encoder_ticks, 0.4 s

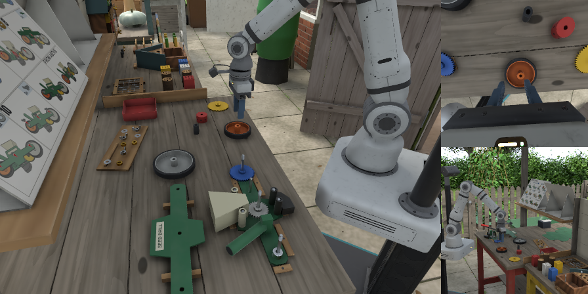R joints -8 16 118 0 46 -35, 492 63 95, 0 1 -100, 67 -74 -1, 42. Torso joints 453. Base. Camera 101 865 568, 41 -71 -57, -87 -50 0
1956,2227,3393,2053,2575,1654,42,453,0,0,2048

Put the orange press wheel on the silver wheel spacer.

1978,2266,3397,2047,2530,1636,42,453,0,0,2048
